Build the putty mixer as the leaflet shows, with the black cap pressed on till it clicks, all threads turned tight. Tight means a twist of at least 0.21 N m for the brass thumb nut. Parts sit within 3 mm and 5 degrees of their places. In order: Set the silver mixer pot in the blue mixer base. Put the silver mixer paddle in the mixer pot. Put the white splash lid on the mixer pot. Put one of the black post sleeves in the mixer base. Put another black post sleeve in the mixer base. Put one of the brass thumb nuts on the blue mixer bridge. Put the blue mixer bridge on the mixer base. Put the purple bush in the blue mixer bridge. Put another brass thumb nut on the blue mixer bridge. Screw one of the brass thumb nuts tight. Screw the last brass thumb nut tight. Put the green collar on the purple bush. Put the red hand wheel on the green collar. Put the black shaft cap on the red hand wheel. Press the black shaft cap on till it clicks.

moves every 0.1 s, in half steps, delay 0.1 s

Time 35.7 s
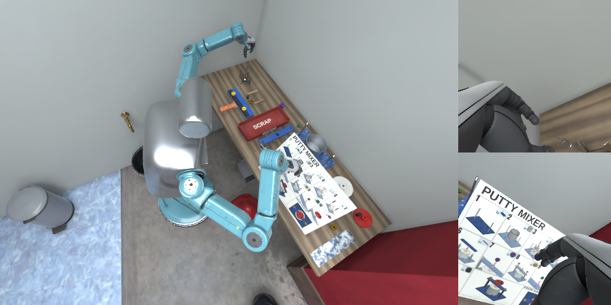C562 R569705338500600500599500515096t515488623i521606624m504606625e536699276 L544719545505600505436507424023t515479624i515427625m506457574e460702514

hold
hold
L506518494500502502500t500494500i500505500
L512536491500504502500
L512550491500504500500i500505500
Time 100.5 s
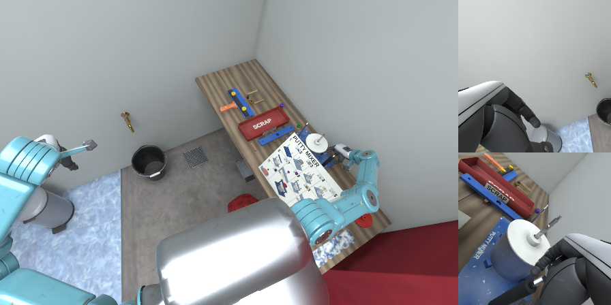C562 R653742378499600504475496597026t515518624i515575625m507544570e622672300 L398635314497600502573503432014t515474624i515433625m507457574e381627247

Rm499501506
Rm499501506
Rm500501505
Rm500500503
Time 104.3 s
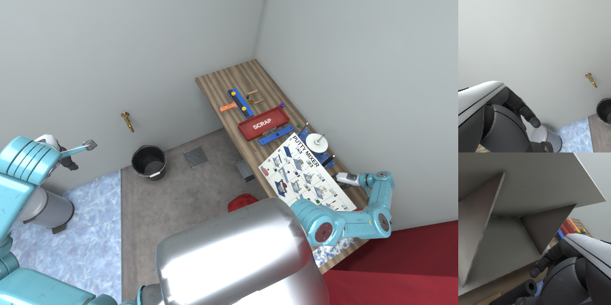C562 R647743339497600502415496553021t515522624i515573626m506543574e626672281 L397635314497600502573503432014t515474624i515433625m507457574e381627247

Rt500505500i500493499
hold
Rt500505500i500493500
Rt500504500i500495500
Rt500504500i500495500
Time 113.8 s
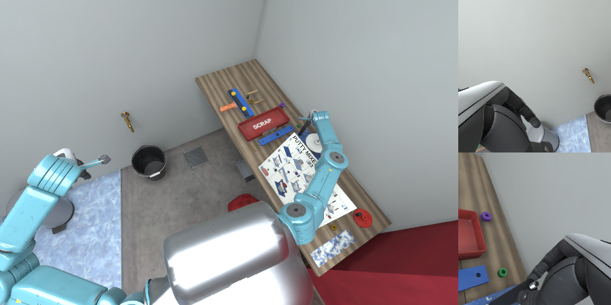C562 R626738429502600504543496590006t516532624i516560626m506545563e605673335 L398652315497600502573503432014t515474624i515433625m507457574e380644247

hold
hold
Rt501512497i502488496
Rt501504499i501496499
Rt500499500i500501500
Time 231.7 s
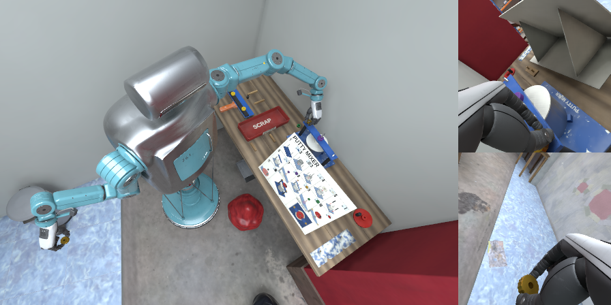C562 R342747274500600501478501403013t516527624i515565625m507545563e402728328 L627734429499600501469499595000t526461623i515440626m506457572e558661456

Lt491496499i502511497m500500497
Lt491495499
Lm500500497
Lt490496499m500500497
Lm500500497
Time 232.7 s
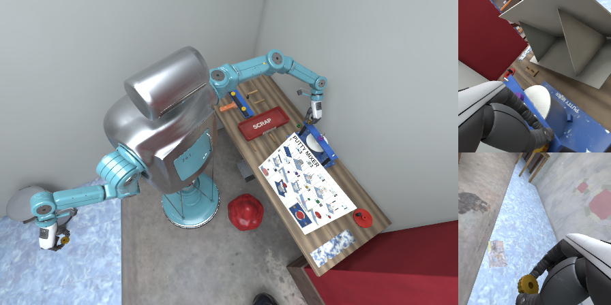C562 R342747274500600501478501403013t516527624i515565625m507545563e402728328 L627734429499600501470499595000t526461623i516441626m507456565e558661456

L505462509
L503478503
L500492500t498497499
Lt497500501i500501501m500501511
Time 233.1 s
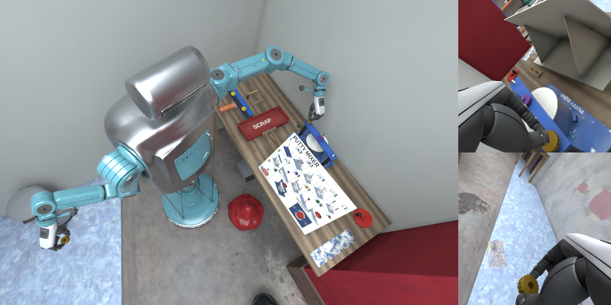C562 R343747275500600500478500403013t516527624i515565625m507545563e402728328 L628727430499600501469499595000t518459623i517447624m507455563e556659458

hold
Lt498499501i500502500
Lt499505501i499494500
Rt501515496 Lt499511500i498489500
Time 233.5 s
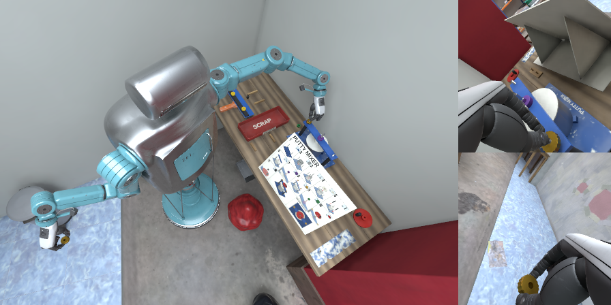C562 R342747275500600500478500403013t516527624i515565625m507545563e402728328 L628727430499600501469499595000t516460624i517447626m507457574e556659458

Lt499516500i498483500
Lt500518500i499482500
Lt500515500i500485500
hold
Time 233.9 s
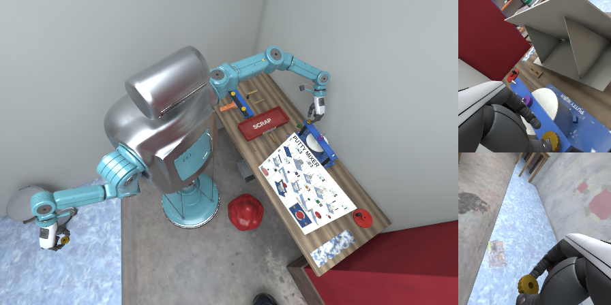C562 R342747274500600500478500403013t516527624i515565625m507545563e402728328 L628727430499600501469499595016t515474625i515432626m507456574e556659458

hold
hold
hold
hold
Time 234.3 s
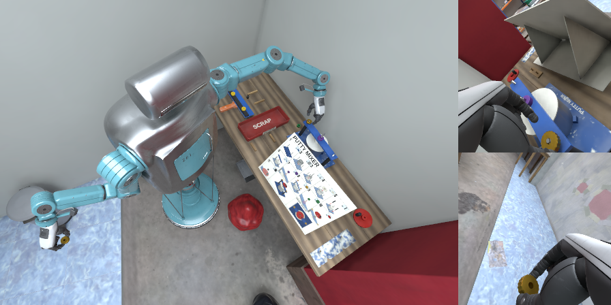C562 R342747274500600500478500403013t516527624i515565625m507545563e402728328 L628727430499600501469499595029t515484625i515423626m507456574e556659458

hold
hold
L503500503
L506500506
L504500504
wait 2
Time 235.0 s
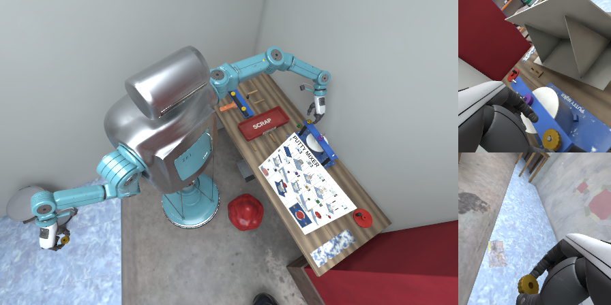C562 R342747274500600500478500403013t516527624i515565625m507545563e402728328 L629727431499600501469499595029t515484625i515423626m507456574e557659457

L499514501499500499500
L500530503
L500538503
L500534500
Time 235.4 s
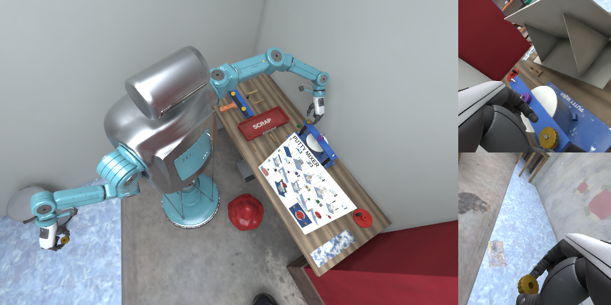C562 R342747274500600500478500403013t516527624i515565625m507545563e402728328 L628730431500600501469499595029t515484625i515423626m507456574e557660457

L500520500
L500508500
L500500500499500499500
hold
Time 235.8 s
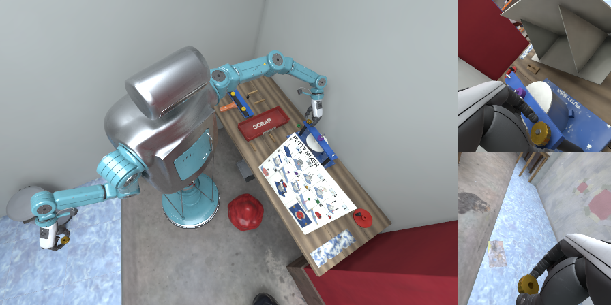C562 R342747274500600500478500403013t516527624i515565625m507545563e402728328 L628734431500600501469499595029t515484625i515423626m507456574e558662455

hold
hold
L500500500499494501500
L501502501500460503500
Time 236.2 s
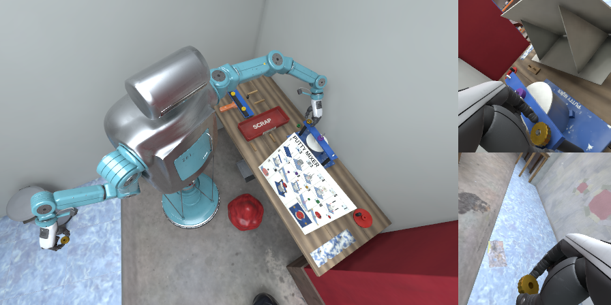C562 R342747274500600500478500403013t516527624i515565625m507545563e402728328 L628734431500600500469500595029t515484625i515423626m507456574e558662455

L501502501501428501500
L499498499501422499500
L499498499499430499500
L500498497499436499500
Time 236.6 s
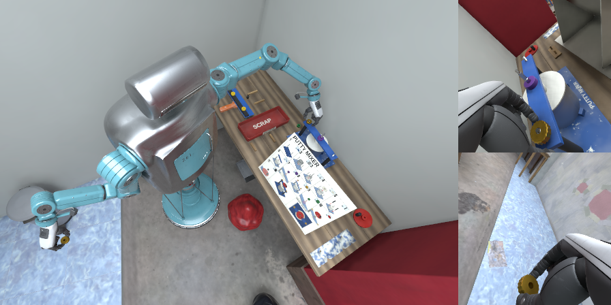C562 R342747275500600500478500403013t516527624i515565625m507545563e402728328 L628735431499600501435499576029t515484625i515423626m507456574e551659465

L500500500499440499500
L500500500499440499500
L500500500500440500500
L501500499500436500500
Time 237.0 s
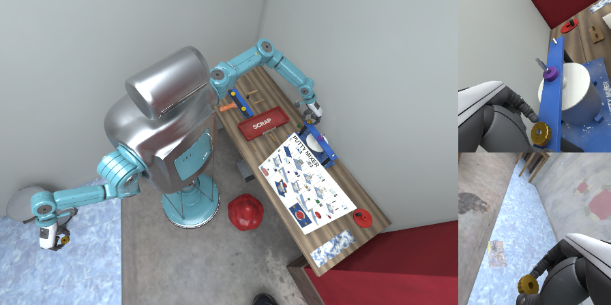C562 R342747275500600500478500403013t516527624i515565625m507545563e402728328 L628735431500600500409500541029t515484625i515423626m507456574e546659469

L503500500500428500500
L501500501499422499500
L503498500500414497500
L503498500500406497500
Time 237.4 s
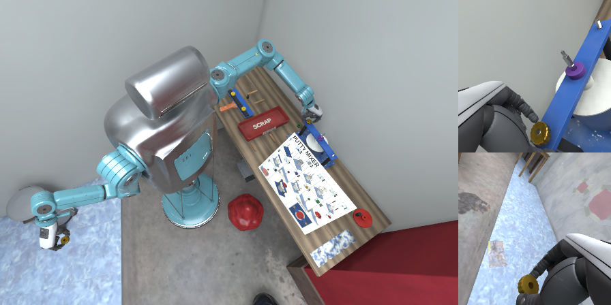C562 R342747275500600500478500403013t516527624i515565625m507545563e402728328 L628735431500600500400500493029t515484625i515423626m507456574e548659468

L501500499500402500500
L501502501500406500500
L500500500500440500500
L500500500500476500500
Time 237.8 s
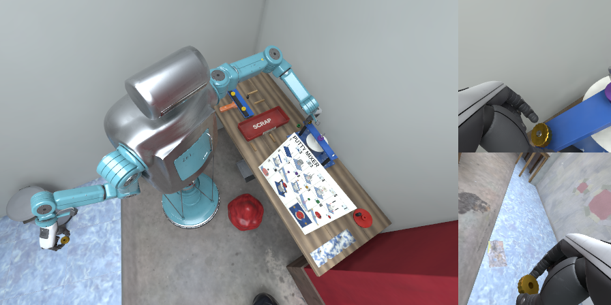C562 R343747274500600501478500403013t516527624i515565625m507545563e402728328 L629734431501600500426501433029t515484625i515423626m507456574e556660458

L499500501
hold
hold
L500502497t500493500i500506500
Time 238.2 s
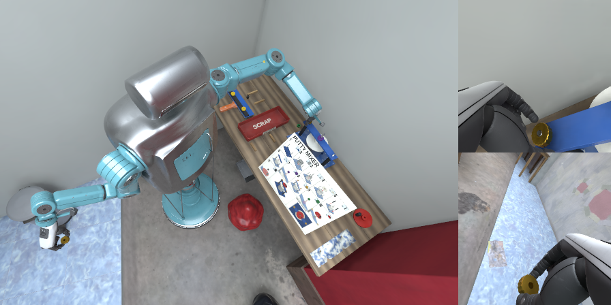C562 R342747275500600500478500403013t516527624i515565625m507545563e402728328 L628734431501600500433501425029t515484625i515423626m507456574e558660456

L499502496t500487500i500512500
Lt500487500i500513500
Lt500496499i500504499
Lt501489497i501512497m500500498
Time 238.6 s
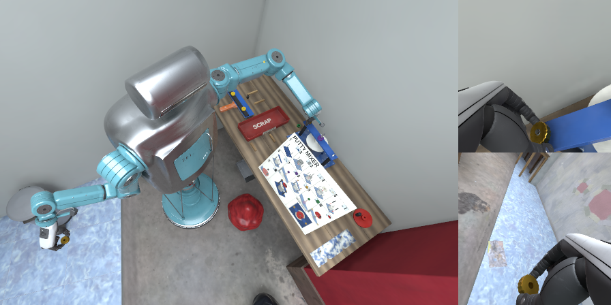C562 R342747274500600500478500403013t516527624i515565625m507545563e402728328 L628735430501600500433501426015t515473625i515432626m507456574e558660456

Lt502480493i503522492m500500497
Lt503473490i505528489
Lm500500497
Lt503473490i503528489m500500497
L501498496500502500500m500500497
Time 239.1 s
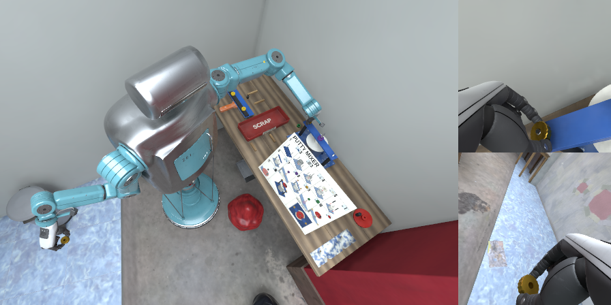C562 R342747275500600500478500403013t516527624i515565625m507545563e402728328 L628735431501600500433501425010t516470624i522434625m507456571e558660456

Rt500515496 L501498496500514500500m500500497
L501500496500526500500t503473489i494527488m500500497
L497498506500522500500t508475490i493523489m500500497
L496498507500516500500
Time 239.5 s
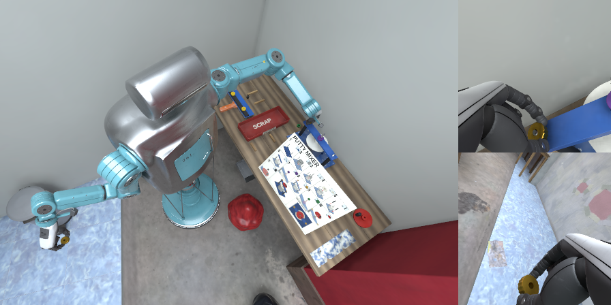C562 R343747274500600501478501403013t515527624i515565625m507545563e402728328 L629735429501600500427501432006t513468623i525439625m507456567e557660457

L494500511501510501500t509476490m500500497
L496500510501510501500
L496500510501510501500
L496500510503512500500t507475490m500499499
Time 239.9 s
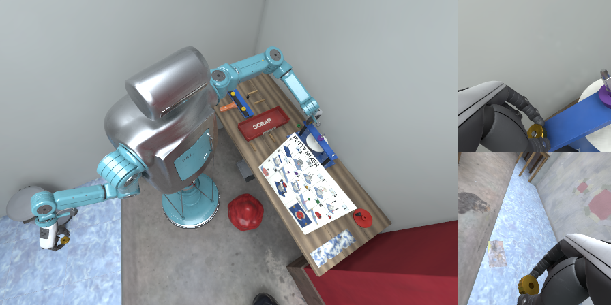C562 R343747274500600501478500403013t514527624i515565625m507545563e402728328 L629735429501600500420501439006t515468623i522438625m507456564e556660459

L496500510503518500500
L496500510501526501500
L496500510500530500500
Rt503515496 L494500508500530500500
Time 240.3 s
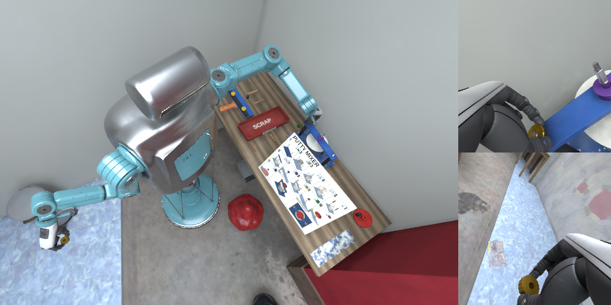C562 R343747274500600501478500403013t514527624i515565625m507545563e402728328 L629735429501600500413501451007t518468623i522438625m507455563e554660461

L496500507503532500500
L496500507501532501500
L496500507500532500500
L496500507500532500500
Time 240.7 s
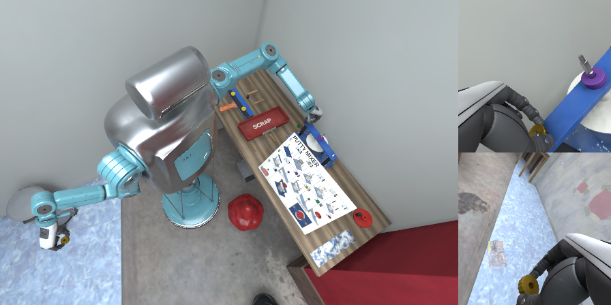C562 R343747274500600500478500403013t515527624i515565625m507545563e402728328 L629735430501600500404501472007t522467623i521437625m507455563e550659465

L497500506501534501500
L497500506501534501500t498477490
L496500504501532499500
L497500514501530499500t497480492i499523490
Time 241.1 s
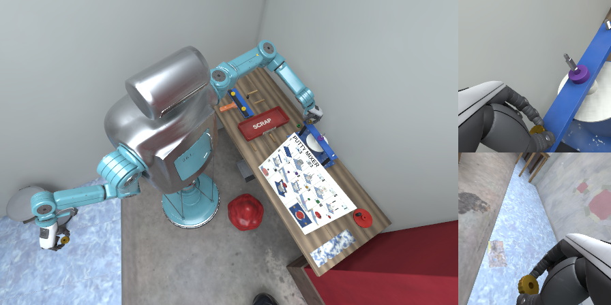C562 R343747274500600501478500403013t515527624i515565625m507545563e402728328 L629735429501600500400501495000t524463622i521442624m507455563e548659467

L494500517501532501500t494492497i499518491
L493500515501532501500
L493500518503532500500t494496499i500516493
L493500518503532500500t492503502i498510497m500500499
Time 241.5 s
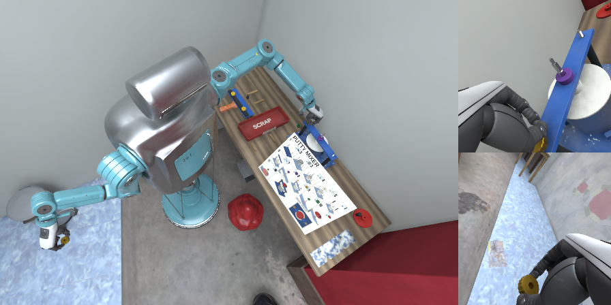C562 R343747274500600501478501403013t515527624i515565625m507545563e402728328 L629735428501600499402502518000t525450617i520445623m507455563e547659469

L493500518503532500500t492507503i498506498
L493502518501532501500t491510504i498503499
L494502520503532503500t491512505i499501500
L494502520504532501500t491514505i499500500m500500501
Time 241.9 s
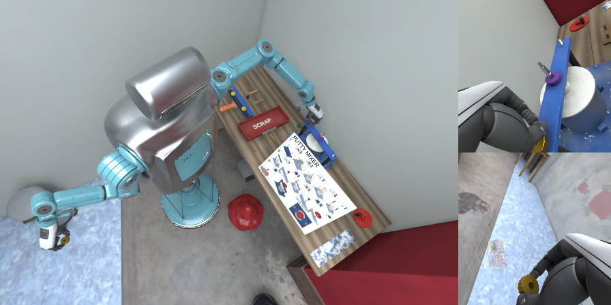C562 R343747274500600501478501403013t515527624i515565625m507545563e402728328 L629734428502600499409502541000t524449618i517444624m507455562e547659469

L493502521503532500500t491515506i499499500m500500503
L494502523503532500500t491515506i500501500m500501504
L495502521503532500500i500501500m500501504
L495502521503532500500t491517506i500501500m500501504
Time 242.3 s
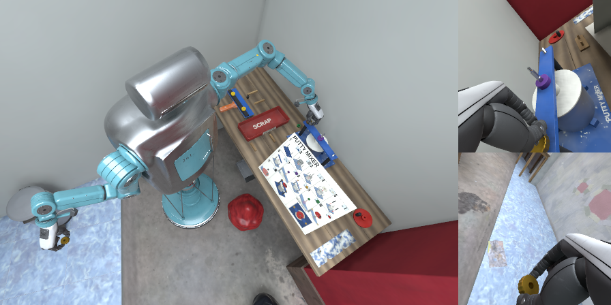C562 R343747274500600501478501403013t515527624i515565625m507545563e402728328 L629734428502600499420502561000t525448617i516441624m507456565e548659468

L495502521503532500500t491519507i500499500m500500504
L497502523501532501500t491520507
L497502523501532501500t490523508i500497501m500500503
L497502523503532500500t488528508
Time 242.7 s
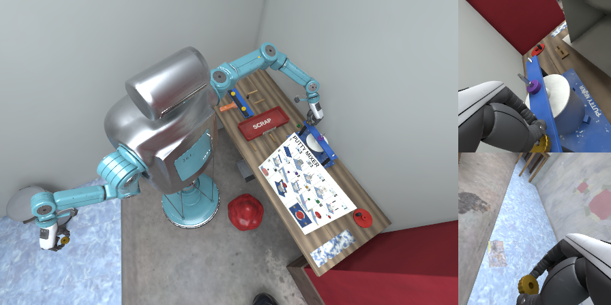C562 R343747274500600501478501403013t515527624i515565625m507545563e402728328 L629734428501600499437501577000t524447617i516440625m507456569e551660465

L497502523503526500500t486532508m499500502
Lt485537508m499500502
Lt484540507m500500502
Lt483543507m500500502
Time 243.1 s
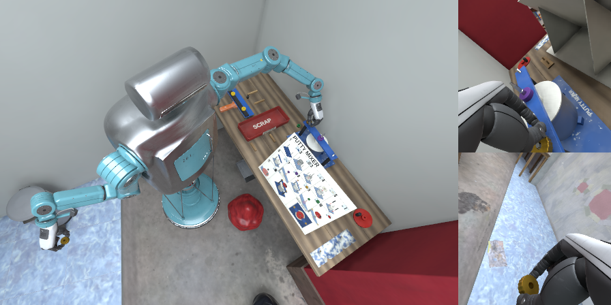C562 R343747274500600501478501403013t515527624i515565625m507545563e402728328 L629734427501600499451502587000t522450618i516438626m506457572e554662461

L500500506500500500500t482546506m500500502
Lt482548505
Lt483544502
Lt486540500
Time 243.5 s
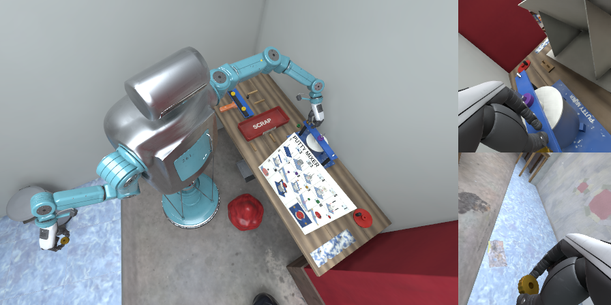C562 R342747274500600501478501403013t515527624i515565625m507545563e402728328 L629733423501600497452503588000t516461623i516438626m506457574e554662460

hold
L500502506500500500500
hold
Lt489534500
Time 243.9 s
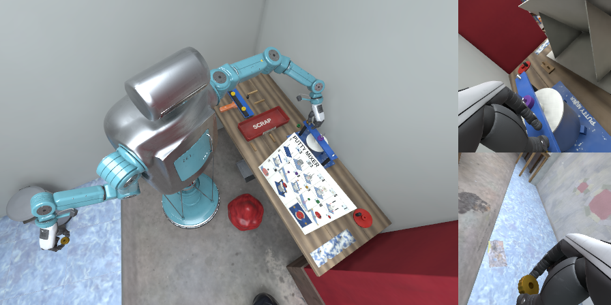C562 R343747274500600501478501403013t515527624i515565625m507545563e402728328 L629733422501600496453504588005t514467624i516438626m506457574e554662460

L498502524t491530499
Lt492529500
Lt493528500
Lt494529499i499498499
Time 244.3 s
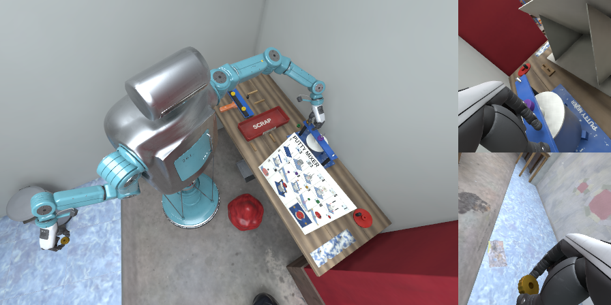C562 R343747274500600501478501403013t515527624i515565625m507545563e402728328 L629733420501600495453504588011t511472625i516438626m506457574e555662460

Lt495534497i499493499
Rt503515496 Lt497541495i500487500
Lt498542495i500487500
Lt498540496
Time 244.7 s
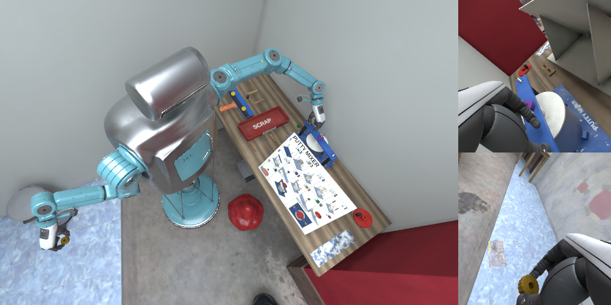C562 R343747274500600501478501403013t515527624i515565625m507545563e402728328 L629733420501600495453505588015t512474624i515432625m506457574e555662460

Lt500535497
Lt500532497
Lt501530498
Lt501527498
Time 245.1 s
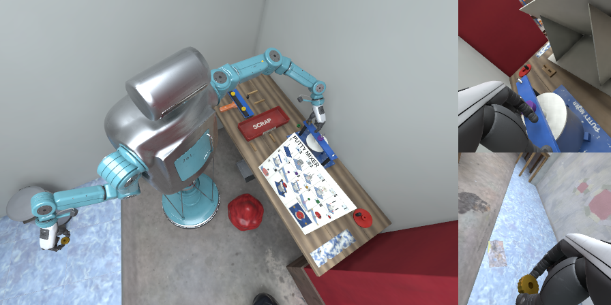C562 R343747274500600501478501403013t516527624i515565625m507545563e402728328 L630733420501600495453505588023t514477623i515423625m506457574e555662459

Lt502525499
L494504528t501523499
L492498538t501521499
L492492547507496502500
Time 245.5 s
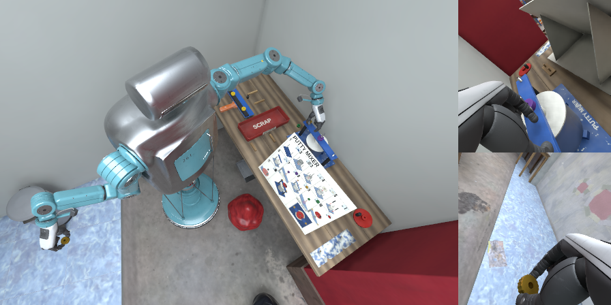C562 R343747274500600501478501403013t516527624i515565625m507545563e402728328 L630733421501600495453505588020t517474621i515423625m506457574e555662460

L494482542
L495474530t495520501
L500486506t496499502
L503496497t498490502
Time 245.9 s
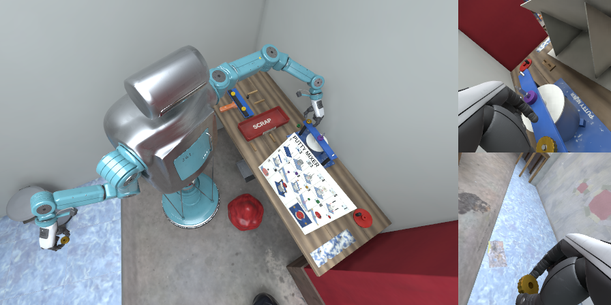C562 R342747275500600500478500403013t516527624i515565625m507545563e402728328 L628730428501600498451502587039t518494621i515423625m506457574e553660463

Lt498489502
Lt499494501
hold
Lt500500501i500498501m500500501
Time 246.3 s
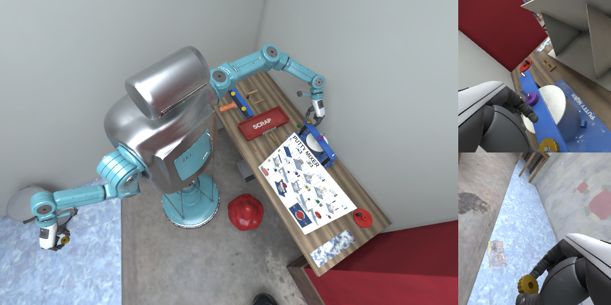C562 R342747275500600500478500403013t516527624i515565625m507545563e402728328 L628729427501600498451502587030t515484624i515423625m506457574e553660462

Lt500506502i501491502m500499512
Lt500516501i503481501m498486534
Lt500524499i505478499m498463546
Lt500522497i505481497m498442537
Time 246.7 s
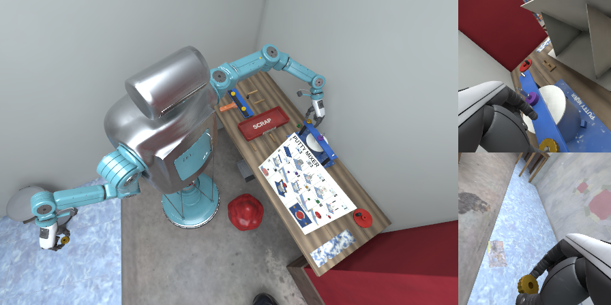C562 R342747274500600500478500403013t516527624i515565625m507545563e402728328 L628729427501600499451502587041t515490626i516414627m506456588e553660462

Lm500455518
Lm500473503
Lm500488500
Lt500501500
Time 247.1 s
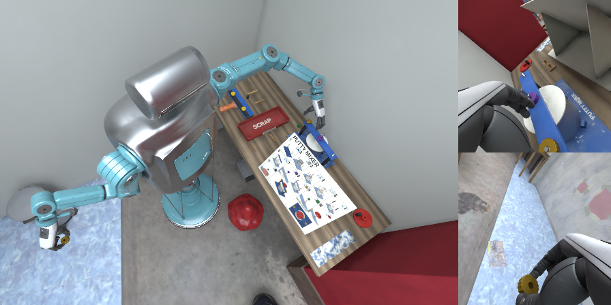C562 R342747274500600500478500403013t516527624i515565625m507545563e402728328 L628729427501600499451502587096t515511623i521395624m504401626e553660462

Lm500496500
hold
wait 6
Rt501515496
hold
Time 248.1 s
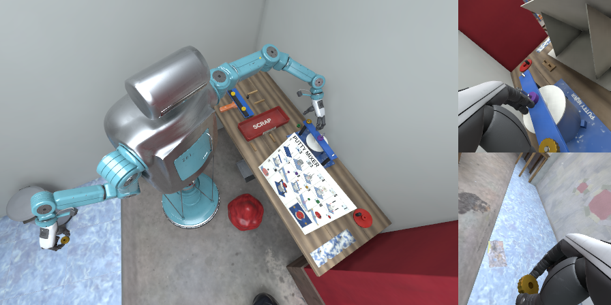C562 R342747274500600500478500403013t516527624i515565625m507545563e402728328 L628729427501600499451502587096t515512623i521395624m504394625e553660462

hold
hold
hold
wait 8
L501498504500486500500t500489502i500510502m500505500
